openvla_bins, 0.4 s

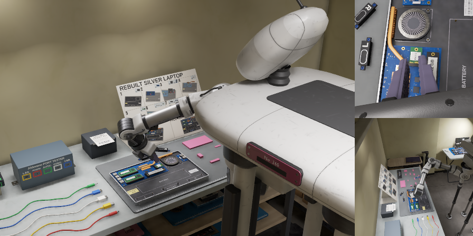R -92 161 1694, 39 54 74, 75 28 -60, 15. Base. Camera 962, 0 -90 -44

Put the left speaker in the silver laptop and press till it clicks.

121 117 145 129 75 103 148 128 128 128
